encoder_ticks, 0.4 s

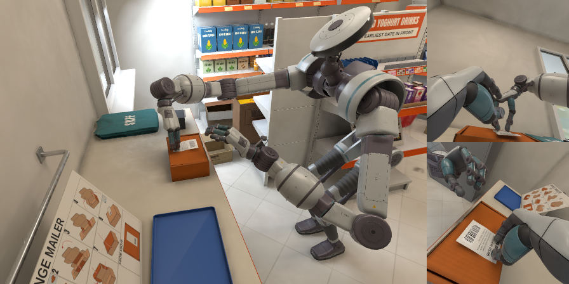R joints 112 23 -58 68 94 -85 -48, 877 -25 898, 0 -3 -100, 1 100 -3, 20, tips 21 38 153, 29 78 154, 7 78 154. L joints 58 40 -39 127 -56 -31 124, 718 39 957, 73 -67 -12, -42 -30 -86, 23, tips 21 -36 153, 30 -80 155, 6 -80 154. Torso joints 278. Base. Camera 916 999 1509, -18 -84 -52, -97 23 -3
3327,2308,1383,2823,3123,1079,1501,20,21,38,153,29,78,154,7,78,154,2704,2506,1599,3497,1413,1700,3464,23,21,-36,153,30,-80,155,6,-80,154,278,0,0,2048

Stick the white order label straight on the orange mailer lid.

3325,2306,1381,2818,3121,1080,1497,22,20,38,153,29,80,154,6,80,155,2689,2604,1673,3524,1455,1728,3526,23,21,-37,153,30,-80,155,6,-80,154,278,0,0,2048
